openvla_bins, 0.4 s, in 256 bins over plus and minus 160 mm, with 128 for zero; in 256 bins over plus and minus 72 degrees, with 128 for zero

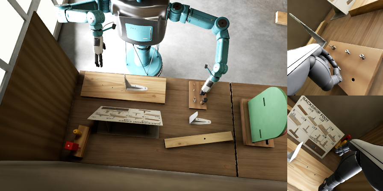R -239 -226 1088, -1 33 94, -14 93 -33, 96, tips 15 -12 123, 21 106 124, 4 106 125. L 423 -30 1354, 0 33 94, 50 -82 29, 0, tips 18 -36 106, 19 -54 107, 7 -44 70. Base. Camera 1294, 1 -33 -94

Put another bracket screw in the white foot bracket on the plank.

128 128 128 128 128 128 255 128 128 128 128 128 128 128 128 128 128 125 119 128 128 128 0 129 126 127 129 130 127 128 128 126 128 128 128
